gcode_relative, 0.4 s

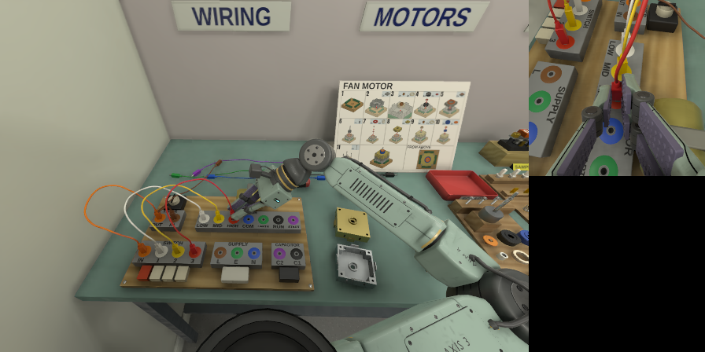R 568 78 66, -12 75 -65, 99 16 0, 10. Base. Camera 238 2 505, 73 2 -69, 2 -100 0

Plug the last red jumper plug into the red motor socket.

G91 G1 X-0.4 Y1.2 Z-4.9 A-6.5 B-1.3 C0.3 S0.2
